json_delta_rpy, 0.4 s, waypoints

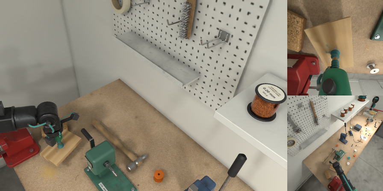R 619 -214 61, 4 1 -100, 31 -95 1, 0. Camera 467 -857 888, 49 54 -68, 76 -65 3

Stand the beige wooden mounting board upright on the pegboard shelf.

{"arm": {"position": {"x": 54.4, "y": -0.3, "z": 156.5}, "rotation": {"roll": 5.6, "pitch": -25.9, "yaw": -5.4}}}
